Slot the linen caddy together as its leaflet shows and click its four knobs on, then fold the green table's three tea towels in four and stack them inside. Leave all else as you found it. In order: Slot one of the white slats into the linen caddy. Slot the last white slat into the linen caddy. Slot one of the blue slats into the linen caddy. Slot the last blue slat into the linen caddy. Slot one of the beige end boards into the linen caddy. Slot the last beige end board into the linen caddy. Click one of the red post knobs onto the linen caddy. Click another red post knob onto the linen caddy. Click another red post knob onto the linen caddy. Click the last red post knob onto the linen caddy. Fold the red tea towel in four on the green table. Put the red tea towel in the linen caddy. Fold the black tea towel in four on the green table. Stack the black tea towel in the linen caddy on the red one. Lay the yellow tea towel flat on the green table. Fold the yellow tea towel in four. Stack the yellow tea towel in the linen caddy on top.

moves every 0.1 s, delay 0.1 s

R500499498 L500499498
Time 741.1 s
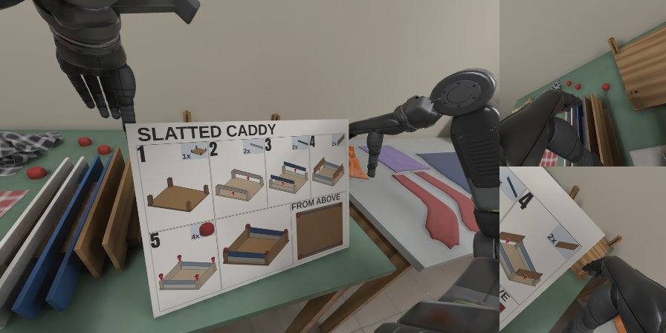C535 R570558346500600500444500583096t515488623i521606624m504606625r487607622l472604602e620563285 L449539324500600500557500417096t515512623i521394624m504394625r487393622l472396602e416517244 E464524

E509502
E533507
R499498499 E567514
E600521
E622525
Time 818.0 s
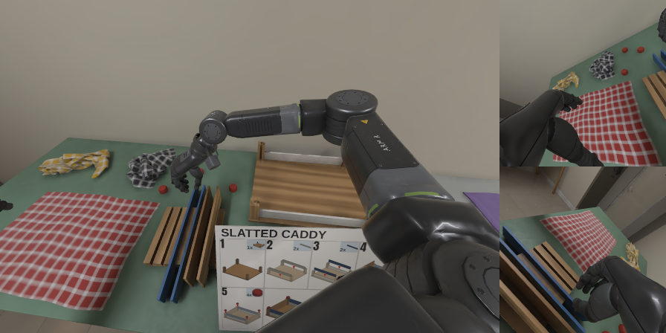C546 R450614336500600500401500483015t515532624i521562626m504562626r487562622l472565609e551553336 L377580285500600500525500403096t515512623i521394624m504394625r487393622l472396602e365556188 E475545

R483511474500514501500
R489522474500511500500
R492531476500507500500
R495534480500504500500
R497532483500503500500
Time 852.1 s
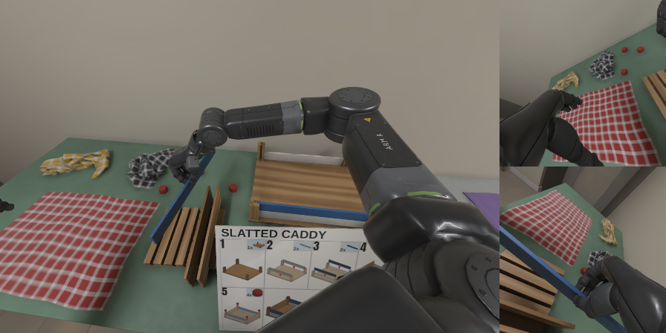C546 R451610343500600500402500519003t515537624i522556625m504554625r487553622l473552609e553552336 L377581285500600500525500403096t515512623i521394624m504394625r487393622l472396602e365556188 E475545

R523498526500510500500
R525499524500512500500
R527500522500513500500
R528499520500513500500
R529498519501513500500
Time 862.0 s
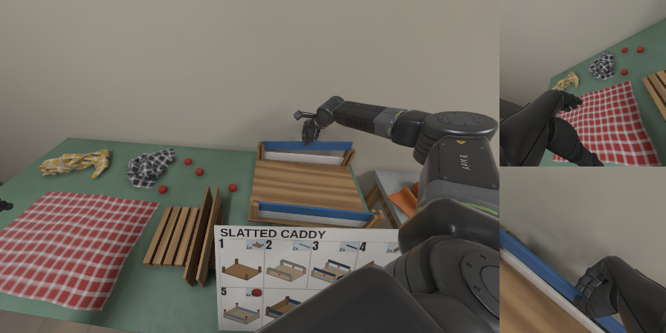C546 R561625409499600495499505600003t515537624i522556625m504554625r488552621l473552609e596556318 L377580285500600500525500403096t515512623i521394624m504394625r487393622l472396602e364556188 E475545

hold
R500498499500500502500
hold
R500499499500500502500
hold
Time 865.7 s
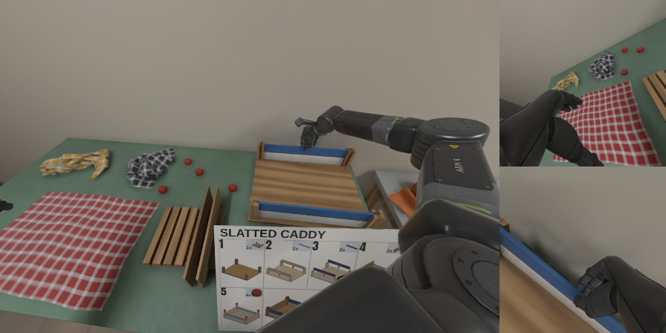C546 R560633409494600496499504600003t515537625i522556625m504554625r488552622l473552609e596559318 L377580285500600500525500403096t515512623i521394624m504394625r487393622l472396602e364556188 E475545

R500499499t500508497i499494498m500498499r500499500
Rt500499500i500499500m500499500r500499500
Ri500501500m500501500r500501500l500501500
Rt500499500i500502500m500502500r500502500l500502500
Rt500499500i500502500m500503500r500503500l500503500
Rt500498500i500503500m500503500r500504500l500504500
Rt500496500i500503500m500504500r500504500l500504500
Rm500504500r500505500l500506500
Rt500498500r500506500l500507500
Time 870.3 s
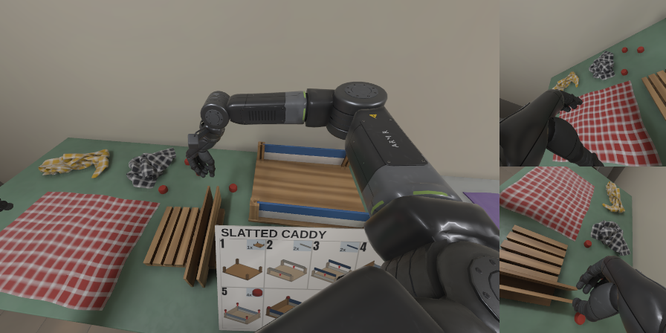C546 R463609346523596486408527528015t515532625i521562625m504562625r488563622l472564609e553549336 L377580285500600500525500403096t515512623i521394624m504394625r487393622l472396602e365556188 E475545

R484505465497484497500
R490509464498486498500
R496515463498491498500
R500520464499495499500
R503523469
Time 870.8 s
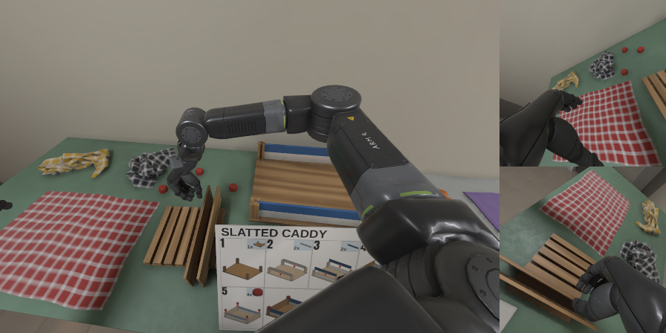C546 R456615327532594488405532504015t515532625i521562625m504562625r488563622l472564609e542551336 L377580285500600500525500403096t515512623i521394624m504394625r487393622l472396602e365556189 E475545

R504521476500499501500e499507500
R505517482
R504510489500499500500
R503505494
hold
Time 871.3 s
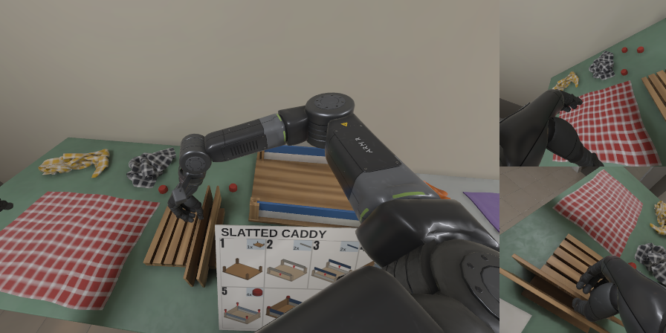C546 R457624317532594489405532502015t515532625i521562625m504562625r488563622l472564609e541555336 L377580285500600500525500403096t515512623i521394624m504394625r487393622l472396602e365556189 E475545

hold
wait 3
R503499501
hold
hold
hold
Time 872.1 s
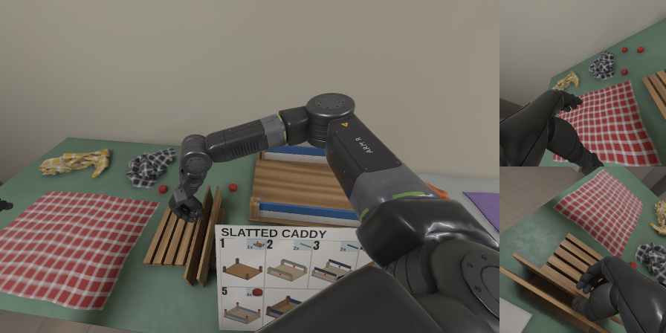C546 R458624317532594489405532502015t515532625i521562625m504562625r488563622l472564609e541555336 L377580285500600500525500403096t515512623i521394624m504394625r487393622l472396602e365556189 E475545

hold
R501501499
R501504499
R502505500
R502505500
R501505500
R501505499
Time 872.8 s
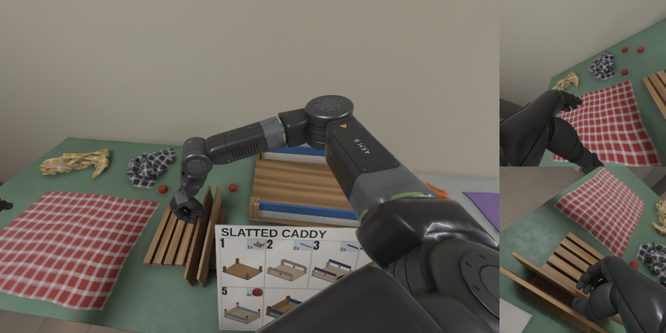C546 R458626317532594489405532502015t515532625i521562625m504562625r488563622l472564609e541557336 L377580285500600500525500403096t515512623i521394624m504394625r487393622l472396602e365556189 E475545

R501505499
R502505499
R502505500
R502505500
R501505500
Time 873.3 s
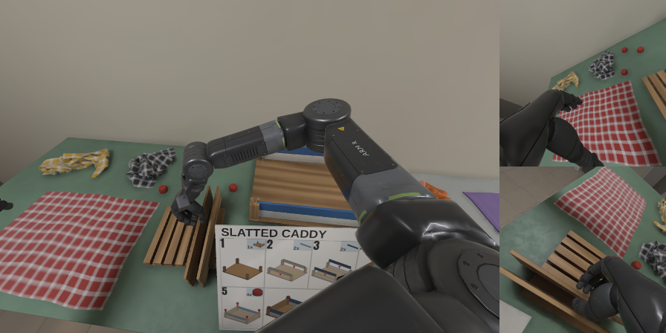C546 R458629317532594489405532502015t515532625i521562625m504562625r488563622l472564609e541558336 L377580285500600500525500403096t515512623i521394624m504394625r487393622l472396602e365556189 E475545

R501505499
R501504499
R501505500
R501505500
R502505500
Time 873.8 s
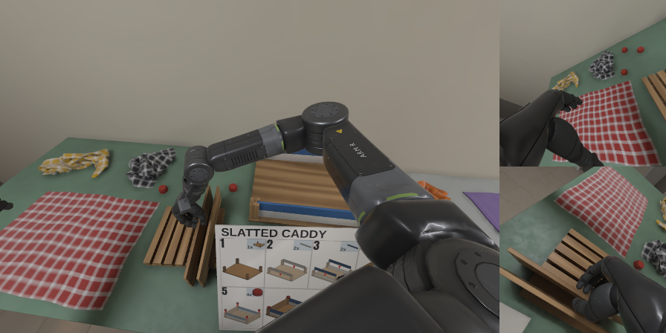C546 R458632317532594489405532502015t515532625i521562625m504562625r488563622l472564609e541560336 L377580285500600500525500403096t515512623i521394624m504394625r487393622l472396602e365556189 E475545

R502503499
hold
hold
R501499500t500501500r500498499l500499500
R500500500t500505500i500496500m500496500r500494500l500495500
Rr500494500
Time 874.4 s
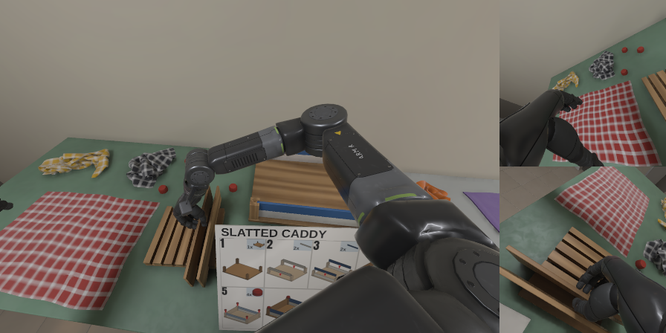C546 R458634317532594489405532502015t515532625i521562625m504562625r488562622l472564609e540561336 L377580285500600500525500403096t515512623i521394624m504394625r487393622l472396602e365556189 E475545

R500500500t500505500i500496500m500496500r500495500l500495500
Rt500505500i500496500m500496500r500494500l500495500
Rt500500499i500496500m500501500r500499500l500495500
Rt500503499i501500500m500500499r500499499l500497500
Rt501510497i500498499m500499499r500497499
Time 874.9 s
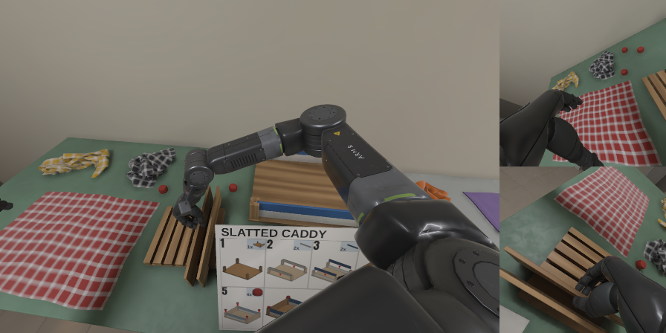C546 R457635317532594489405532502007t515536625i521557625m504557625r487555622l472557609e540561336 L377580285500600500525500403096t515512623i521394624m504394625r487393622l472396602e365556189 E475545

Rt501515495i500496498m500497499r500498499
Rt501517494i499493497m500496499
Rr501496498
Rt501514495
Rr501496499
Rr500497499
hold
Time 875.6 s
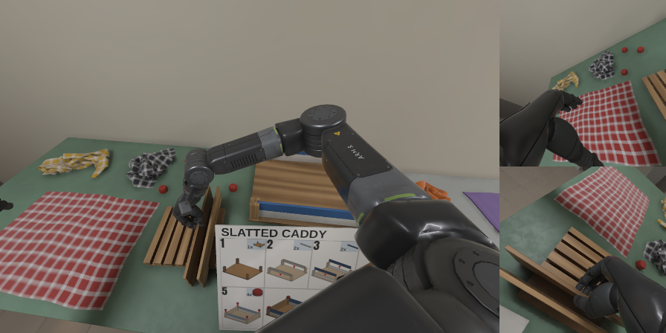C546 R457635317532594489405532502004t515538624i521557625m504557625r487556622l472555609e540562336 L377580285500600500525500403096t515512623i521394624m504394625r487393622l472396602e365556189 E475545

hold
R502498500
R502495500
R501493499
R501493499
R501493499
R501492500
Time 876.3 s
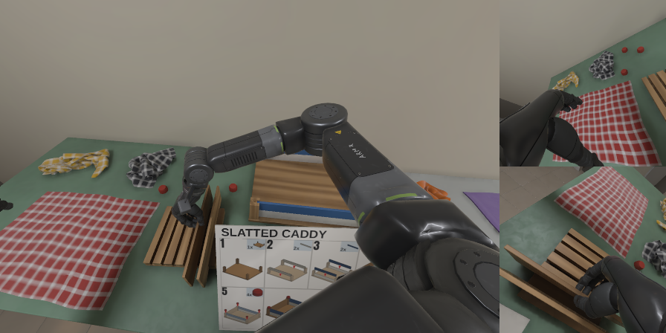C546 R457633317532594489405532502004t515538624i521557625m504557625r487556622l472555609e540561336 L377580285500600500525500403096t515512623i521394624m504394625r487393622l472396602e365556189 E475545

R500492500500500501500
R499494500e498496500
R498494501500500502500e498495500
R497494501500499502500m500496498r501496498
R498494501500499502500
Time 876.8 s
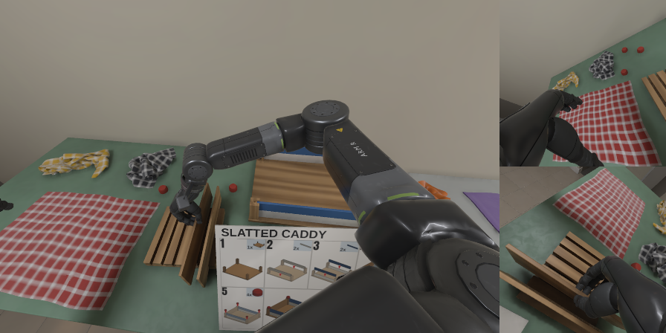C546 R456630317530595489405530501004t515538624i521557625m504557625r487556622l472555609e540559336 L377580285500600500525500403096t515512623i521394624m504394625r487393622l472396602e365556189 E475545

R497495500500500502500
R497495501500500502500t500512496i500491497m501496498r500499500
R497495501500499502500
R497495501500499502500
R497495501500499502500
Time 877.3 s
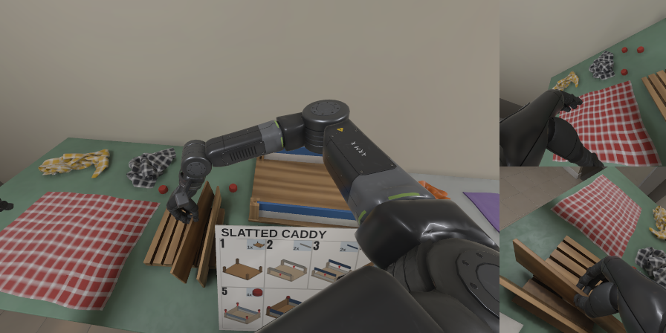C546 R454628318527596489404527500004t516539624i521558625m504557624r487555622l472555609e540559336 L377580285500600500525500403096t515512623i521394624m504394625r487393622l472396602e365556188 E475545

R498494501500500502500
R498494501500500503500
R498494501
R499494501500500502500
R499493502500500502500
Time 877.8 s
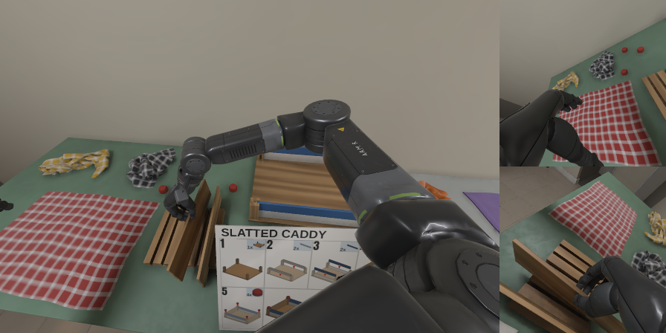C546 R452626319523597489403523499004t516539624i521558625m504557624r487555622l472555609e541559336 L377580285500600500525500403096t515512623i521394624m504394625r487393622l472396602e365556188 E475545

R499494502500500502500
R499494502500500502500
R499494502500500502500
R499494503500500502500
R499494502500500502500
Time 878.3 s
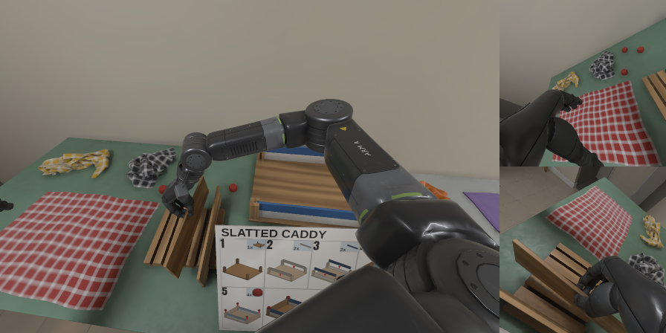C546 R451623320520597489402520499004t516539624i521558625m504557624r487555622l472555609e542558336 L377580285500600500525500403096t515512623i521394624m504394625r487393622l472396602e365556188 E475545

R500494502500500502500
R500494502500500502500
R499494503500500502500
R499494503501500502500
R500494503501500502500
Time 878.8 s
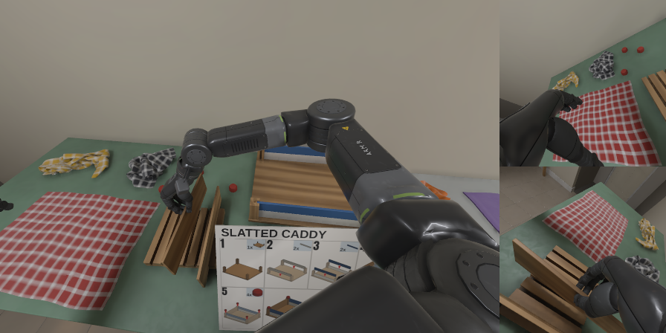C546 R449621322517598489401517499004t516539624i521558625m504557624r487555622l472555609e542558336 L377580285500600500525500403096t515512623i521394624m504394625r487393622l472396602e365556188 E475545

R501494503500500502500
R501494503500500502500
R501494503500500502500
R500494503500500502500
R500494503500500502500
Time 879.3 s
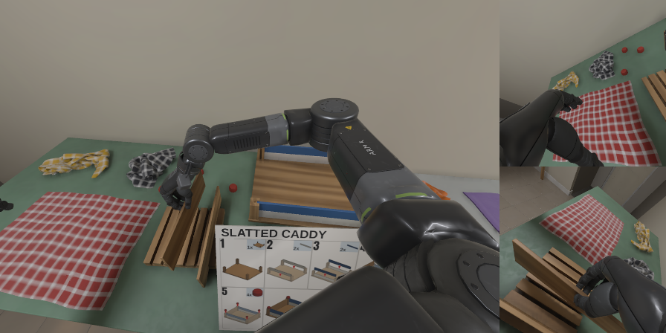C546 R449618324513599490401513499003t516539624i521558625m504557624r487555622l472555609e544558336 L377580285500600500525500403096t515512623i521394624m504394625r487393622l472396602e365556188 E475545

R501494503500500502500
R501494503500500502500
R501494503
R501496502500500501500t499511496i499491497r501497499
hold
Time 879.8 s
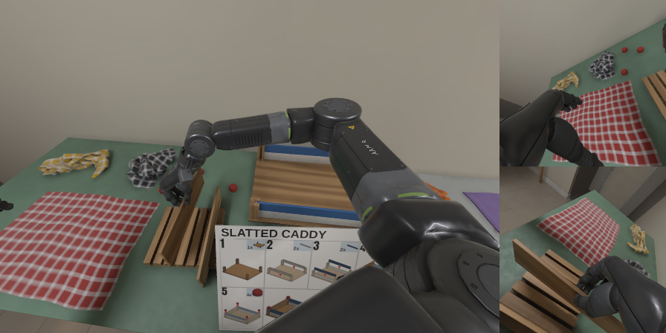C546 R448616326511599490401511499003t516539624i521558625m504557624r487555622l472555609e545558336 L377580285500600500525500403096t515512623i521394624m504394625r487393622l472396602e365556188 E475545

hold
R502494503500500501500
R503488506t500515495i500489496m500495498r500499499
R505482511500501502500
R506478515500501503500e511492500
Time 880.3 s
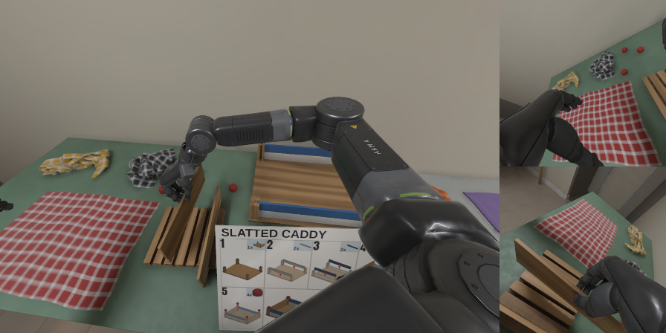C546 R449614327509599490400509499003t516539624i521558625m504556624r488554621l472555609e546557336 L377580285500600500525500403096t515512623i521394624m504394625r487393622l472396602e365556188 E475545

R508477519500501504500t500516494e513491500
R511477523500501504500
R515483526500501503500
R518487527500501502500
R521492526500501502500
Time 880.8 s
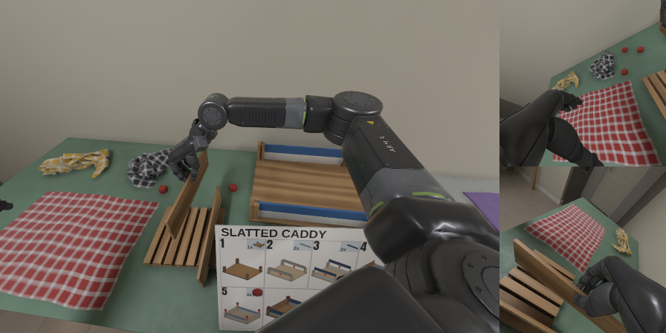C546 R454603339503599490400503502003t516539624i521558625m504556624r488554621l472555609e553554336 L377580285500600500525500403096t515512623i521394624m504394625r487393622l472396602e365556188 E475545

R525494525
R527494522500500501500
R528495521e521499496
R529496519500500501500e519500496
R530497518500500501500e521500495
